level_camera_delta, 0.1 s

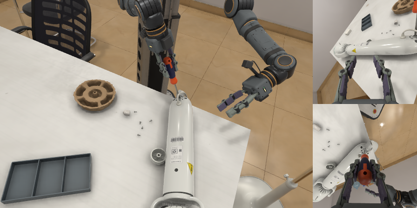R 90 480 604, 39 92 -8, 73 -26 63, 30. L 277 506 452, -76 48 -44, -15 52 84, 50. Camera 683, 6 74 67, 100 -9 0

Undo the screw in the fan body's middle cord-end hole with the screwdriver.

R497503501473435506471 L500500500
